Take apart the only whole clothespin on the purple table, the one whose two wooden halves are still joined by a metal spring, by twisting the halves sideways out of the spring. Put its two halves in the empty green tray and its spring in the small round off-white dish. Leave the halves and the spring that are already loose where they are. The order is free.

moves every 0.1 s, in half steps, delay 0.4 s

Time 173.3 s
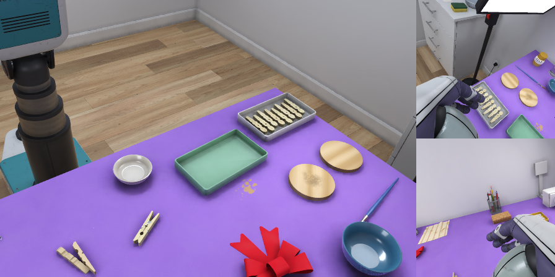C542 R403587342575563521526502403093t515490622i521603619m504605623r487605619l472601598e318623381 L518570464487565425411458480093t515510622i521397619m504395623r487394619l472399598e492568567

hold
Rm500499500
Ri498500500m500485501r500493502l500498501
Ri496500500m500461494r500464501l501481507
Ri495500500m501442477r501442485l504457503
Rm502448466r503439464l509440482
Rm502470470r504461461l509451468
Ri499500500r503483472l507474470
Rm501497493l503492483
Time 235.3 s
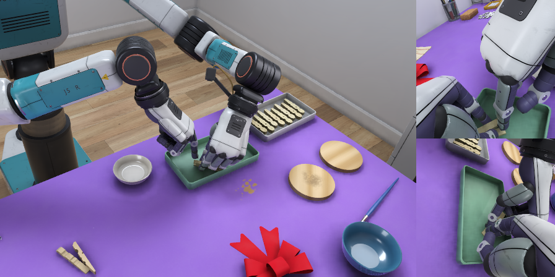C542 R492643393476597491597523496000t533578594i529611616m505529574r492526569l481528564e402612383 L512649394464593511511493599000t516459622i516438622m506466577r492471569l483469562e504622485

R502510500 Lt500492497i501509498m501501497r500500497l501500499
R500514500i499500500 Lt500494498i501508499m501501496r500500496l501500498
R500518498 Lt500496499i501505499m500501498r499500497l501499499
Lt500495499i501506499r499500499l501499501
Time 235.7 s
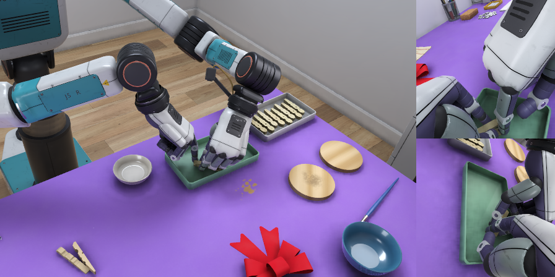C542 R492646393476597491597524496000t533578594i529611615m505529574r492526569l481528564e402614383 L512649394464593511511493599000t516458621i516437622m506466577r492471569l483469562e504622485

Ri500502499 Lt501494498i501507499
Lt501492497i501509498m500500499r500500498l501500500
Lt501491497i501510498m501500497r500500496
R498516500i500504499 Lt501490496i502512497m501500496l500500498
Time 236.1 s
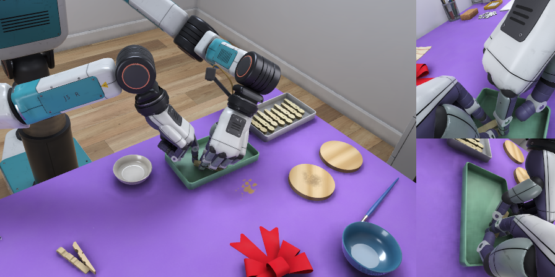C542 R493647393479597491598521497000t533578594i529608616m505529574r492526569l481528564e402615383 L512649394464593510510493599000t515458622i516438622m507467575r492471567l483469559e504622485

R498518498 Lt501489496
R498522498 Lm500501497
R498526498i501504498
R500528496
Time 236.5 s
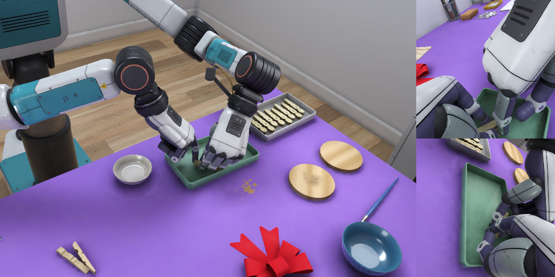C542 R493647393480598491598520497000t533578594i529608616m505529574r492526569l481528564e401615383 L512649394464593510510493599000t516458622i516438622m507467574r492471566l483469559e504622485

R500532496
R498534498i500507497
hold
hold
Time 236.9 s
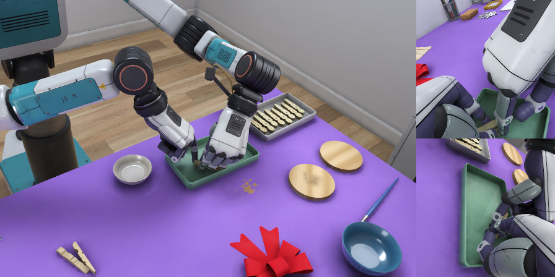C542 R493647393481598491598519497000t533578594i529607617m505529574r492526569l481528564e401615383 L512648394464593510510493599000t515457622i516438622m507467571r492471564l482469557e504622485

Ri500508496
Ri500509496
hold
Lt505484493i503517495l501500500
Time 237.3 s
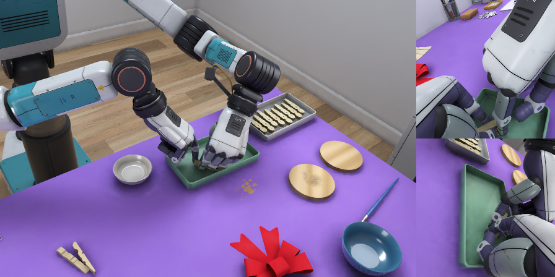C542 R493647393483598492598517497000t533578594i529607617m505529574r492526569l481528564e400616383 L512648394464593510510493599000t515457622i516438622m507467571r492471564l482469557e504622485

Lt506480490i504522493
Ri499504498
Ri499503499 Lt506479490
Li501522492
hold
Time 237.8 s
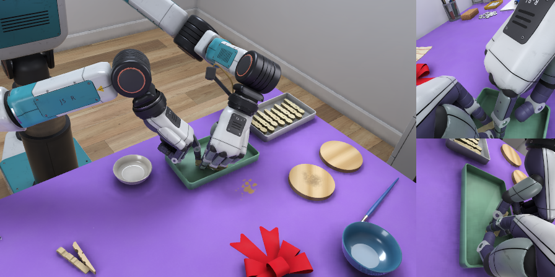C542 R493648393483598492598517497000t533578594i530614614m505529574r492526569l481528564e400616383 L513648394464593510510493599000t513458622i516438622m507467571r492471564l482469557e504622485

Ri499500500 Lt507479489l501500500
hold
L498504496
Ri499498501 L499504494
L499504492t509478489i504520493
Ri499497502 L497504492
R498530496 L497504490
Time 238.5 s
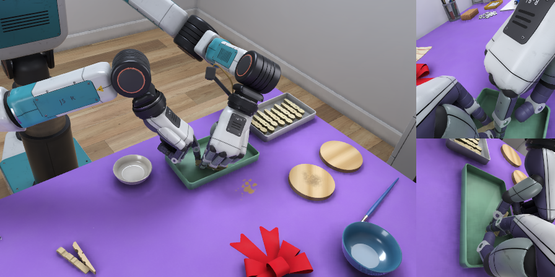C542 R493648393483598492599517497000t533578594i530614614m505529574r492526569l481528564e400616383 L513648394464593510510493599000t513458621i516439622m507467571r492471564l483469557e504622485

Ri498497502 L495504489
Ri499499501
Ri498498501
Ri498497501
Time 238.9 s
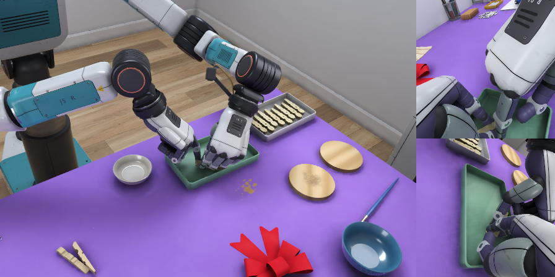C542 R493648393483598492599517497000t533578594i529613614m505529574r492526569l481528564e400616383 L513648394464593511510493599000t514459622i519440622m507467571r492471564l483469557e504622484

hold
L495504491t508476488
Ri499498500 L495504489504502500500
Ri499497501 L493504487506502501500
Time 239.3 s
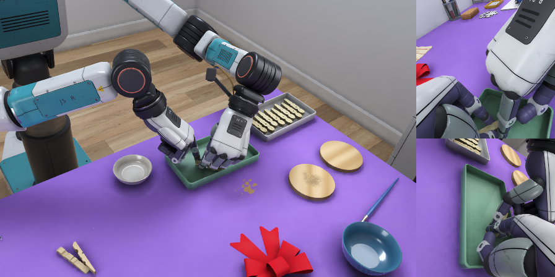C542 R494648393483598492599517497000t533578594i529612615m505529574r492526569l481528564e400616383 L513648393464593511510492599000t515460622i520441622m507467570r492471564l483469557e504622484

Ri499496501 L493504485506500501500t509475488
L493506485506500501500
Ri500496502 L493506485508500501500
Ri501497501 L493504487506500501500
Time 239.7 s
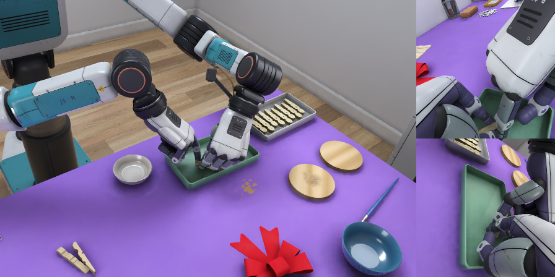C542 R494648393483598492599517497000t533578594i529612615m505529574r492526569l481528564e400616383 L513648393464593512510491599000t515460622i520441622m507467570r492471564l483469557e504621483

Ri502497502 L493504489502500500500t510474487i499517494
Ri502495502
Ri502496502
Ri502494502 Lt511473486i501514495
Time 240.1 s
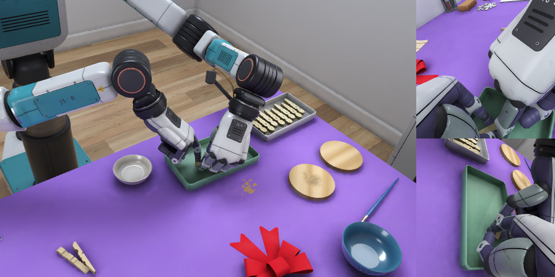C542 R494648393483598492599517497000t533578594i527612615m505529574r492526569l481528564e400616383 L513649392465592518510485598000t515461623i520442622m507468570r492471564l483469557e504619479

R496528500499500514500i502494503 Lt507485494i501508498
R496522500499500512500 L497504494t501499500i501501500l501500500
R496518502499500510500i503494503 L496502498t500501500i501499500r500500501l501500500
R496512502499500508500 L498502500r500500501l500500501
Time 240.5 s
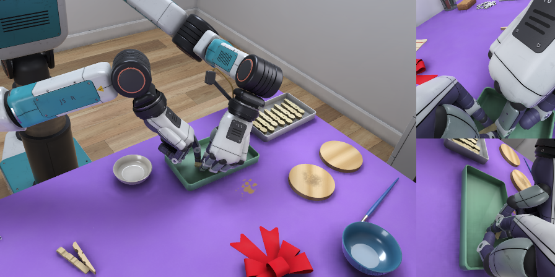C542 R494648393483598491599517497000t533578594i528612615m505529574r492526569l481528564e400616383 L513649392465592519510484598000t515461623i517443621m507468570r492471564l483469557e503619479

R496508502i503495502 L502502502498498502500t501499499i500498500r500500499l500500501
R496508502499500508500 L506500503494496501500t501500499r500500499l499500500
L508500503490492501500t500503500i499496501l500500499
L508500501488492501500t500506499i499495501m500499508r499499504l501500505
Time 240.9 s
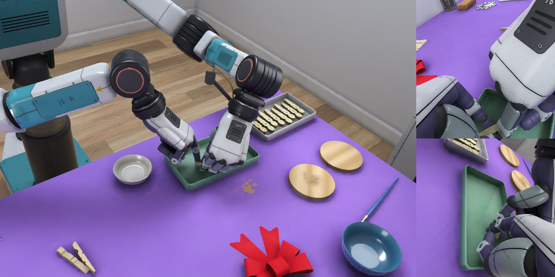C542 R494648393485598491599515497000t533578594i528611616m505529574r492526569l481528564e399617383 L513648392465592518511484598000t514464623i517442622m507468570r492471564l483469557e504619479

Ri500496501 L506500501490494501500t500506499m500498509r499499506l501500505
Ri500497501 L504500500t500504499i499499500m500498509l500499507
Ri499496501 L502500500t499500500m499497508r500500507
Lt500498500m499498507r500500506l500500506
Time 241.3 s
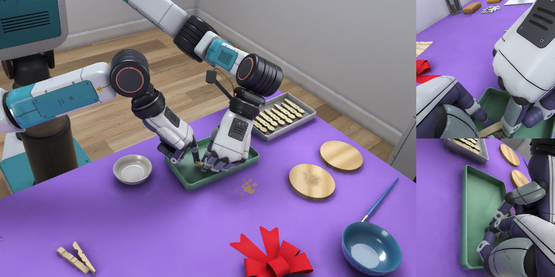C542 R493648393484598491599516496000t533578594i530610616m505529574r492526569l481528564e399617383 L513649392463592512507490599000t515465623i517439622m507468570r492471564l482469557e504620482

Lm499498506r500500505l501500505
Lr499499504l500499506
Ri499497501 Ll500499502
Ri499498501 Lr500499501l500499502
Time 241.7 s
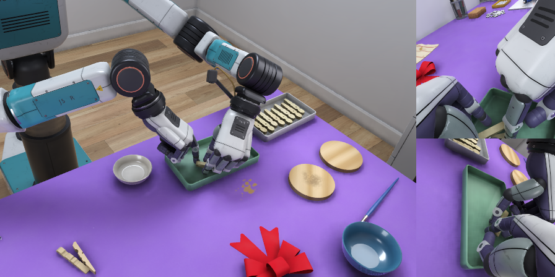C542 R493648393483598491599516496000t533578594i530609616m505529574r492526569l481528564e399617383 L514648392463592508505493600004t515470622i516437622m507465581r492470571l482469563e504622484

Ll500499502
hold
Ri500501500
hold
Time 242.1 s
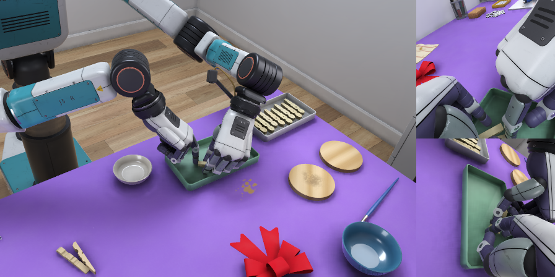C542 R493648393483598491599517496000t533578594i529608616m505529574r492526569l481528564e399617383 L514648392463592509505493600003t515468622i516437622m506464586r491469578l482468569e504622484

Ri500502499
hold
Ri501502499
hold
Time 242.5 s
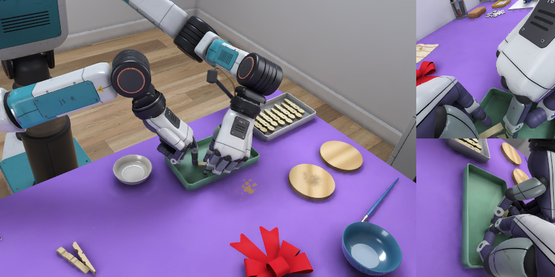C542 R493648393483598491598517496000t533578594i529608617m505529574r492526569l481528564e399617383 L514648392463592509505493600003t515468622i516437622m506464586r492469578l482468570e504622484

hold
hold
Ri500502500
hold
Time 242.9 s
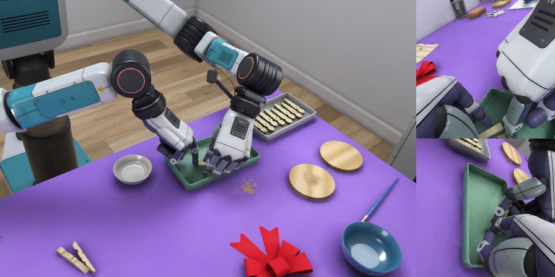C542 R493648393482598491598517496000t533578594i529609616m505529574r492526569l481528564e399617383 L514648392463592509505493600003t515468622i516437622m506464586r492469578l482468570e504622484

hold
Ri500497501
R500498500i500500499 L502500500500498500500
R498488502i500497501 L508500503500492502500
